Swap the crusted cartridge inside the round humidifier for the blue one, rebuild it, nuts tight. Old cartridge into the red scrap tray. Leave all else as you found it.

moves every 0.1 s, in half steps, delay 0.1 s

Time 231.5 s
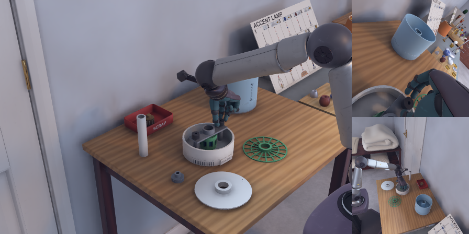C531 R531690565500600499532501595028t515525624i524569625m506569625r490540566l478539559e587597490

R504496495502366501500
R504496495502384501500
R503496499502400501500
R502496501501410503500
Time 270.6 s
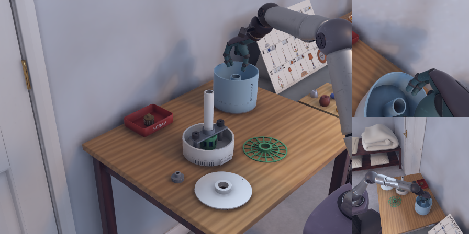C531 R550675631500600500431500572044t515517624i524576625m506576625r490540566l479539560e600611531

R501544498t500501500
R501548498t501507500i499497500m500497500r500500499l500500499
R501546498t500505500i500495500m500496500r500501500l501500500
R501538498t500504500i500495500m500495500r500501500
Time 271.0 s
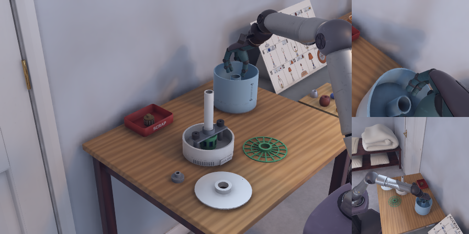C531 R550682631500600500431500572039t515521624i524575625m506575625r490540566l478539559e600612532

R501526498t500503500i500495500m500495500r500500501
R501514498t500503500i500495500m500495500
Rt500498500i500495500m501500500
Rt501511498i499495499m500495499r500500498l500500499
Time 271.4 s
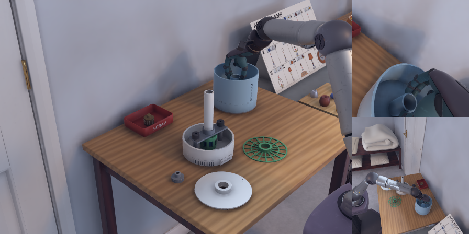C531 R550686632500600500431500572032t515523624i524570625m506570625r490540566l479539560e600612533

Rt502525493i498490497m500489496r500500497l500500497
Rt503530490i498488496m499487495r500500497
Rt504532488i498486495m500486494r500500497l501500497
Rt504532488i498485495m500485494r500500497l501501497
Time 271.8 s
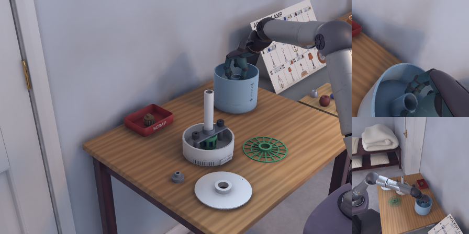C531 R550687631500600500431500572029t515525624i524568625m506569625r490540564l479539557e600612533

Rr500500497
R501492498r500500497l500500498
R499476497r500500497l500500498
R495450485
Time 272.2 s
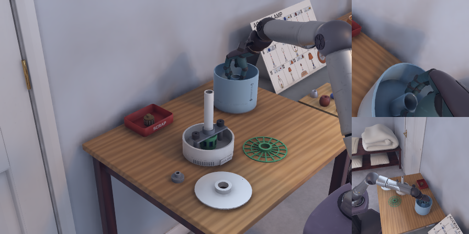C531 R550686631500600500431500572028t515525624i524568625m506569625r490540560l479540554e600612533

R489416468
R480394445r499501498l500501498
R473382425
R468380411
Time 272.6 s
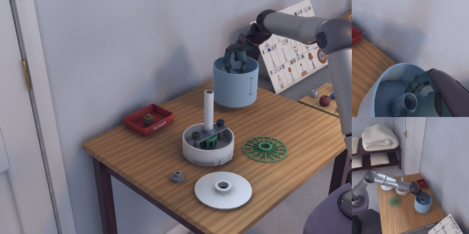C531 R548675626500600500431500572028t515525624i524568625m506569625r490540557l479540552e600607525

R464380403r500502499l500501499
R464384398
R461388395
R461392393
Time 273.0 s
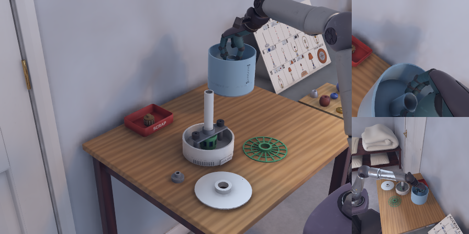C531 R543656612500600500431500572028t515525624i524568625m506569625r490542556l478541551e600599511

R460396391
R459398388
R459398388
R458402386
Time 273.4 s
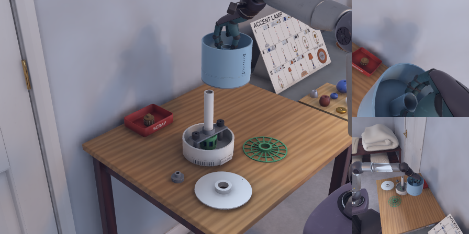C531 R536640595500600500431500572028t515525624i524568625m506569625r490542556l478542551e603595499

R457404383
R456410380
R456414379
R457426383
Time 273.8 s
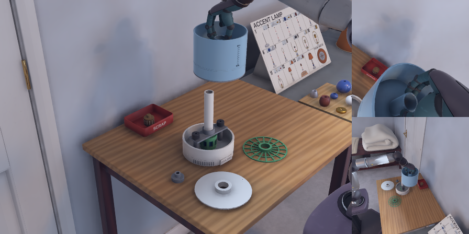C531 R530627579500600500431500573028t515525624i524568625m506569625r490542556l478542551e605593492

R461440389
R467468406
R477502431
R487544456
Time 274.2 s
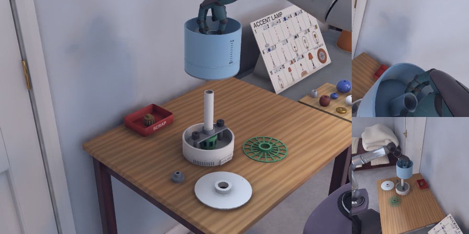C531 R522617560500600500431500573028t516525624i524568625m506569625r490542556l478542551e608591486

R494584476
R500602489
R501604496
R503586499
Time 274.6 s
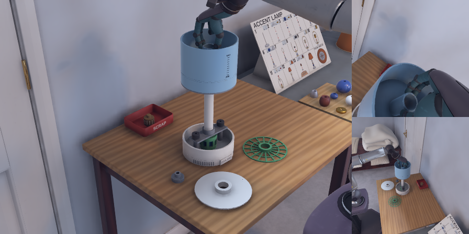C531 R521630556500600500431500572028t516525624i524568625m506569625r490542556l478542551e611591483

R504562500
R504538500
R504518500
hold
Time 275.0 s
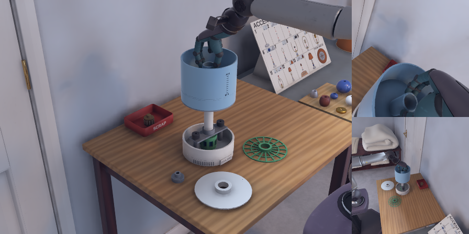C531 R521640555500600500431500572028t516525624i524568625m506569625r490542556l478542551e611591482

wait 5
R504498501
hold
hold
hold
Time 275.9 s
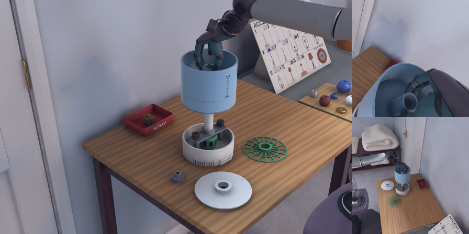C531 R521641556500600500431500572028t516525624i524568625m506569625r490542556l478542551e611591482

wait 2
R504498500
R504500500
R504504500
R504506500
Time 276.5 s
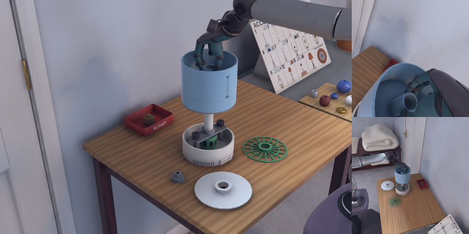C531 R521641556500600500431500572028t516525624i524568625m506569625r490542556l478542551e612591482

R504508500
R504508500
R503508499
R503506499
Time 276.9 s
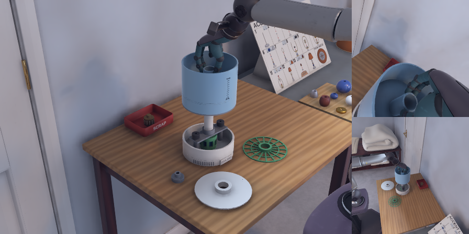C531 R521643556500600500431500572028t516525624i524568625m506569625r490542556l478542551e612591482

R503506499
R503506499
R503506499
hold
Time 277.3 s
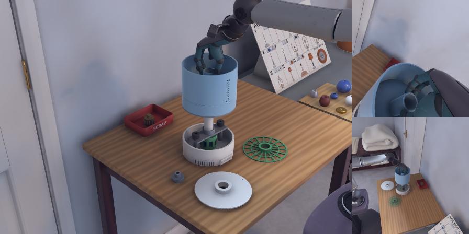C531 R521644556500600500431500572028t516525624i524568625m506569625r490542556l478542551e612591482

hold
hold
hold
R502512501
R502532501
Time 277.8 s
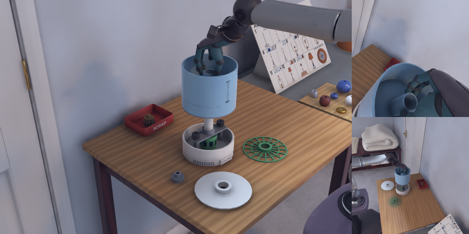C531 R521645556500600500431500572028t516525624i524568625m506569625r490542556l478542551e612591482

R502564501
R502588501
R503598499
R503592499
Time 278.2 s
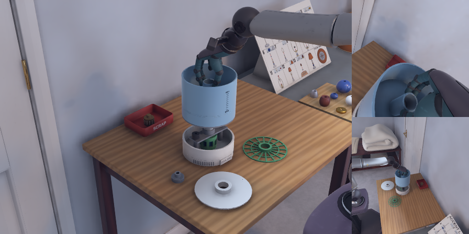C531 R521657556500600500431500572028t516525624i524568625m506569625r490542556l478542551e610591483

R503570499
R503546499
R503524499
hold
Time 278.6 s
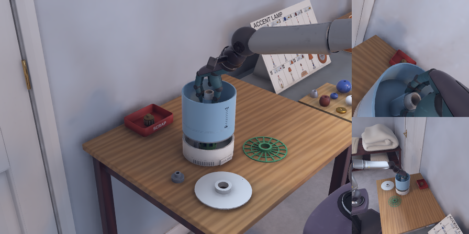C531 R521667556500600500431500572028t516525624i524568625m506569625r490542556l478542551e609591485

R503502499
hold
hold
hold
hold
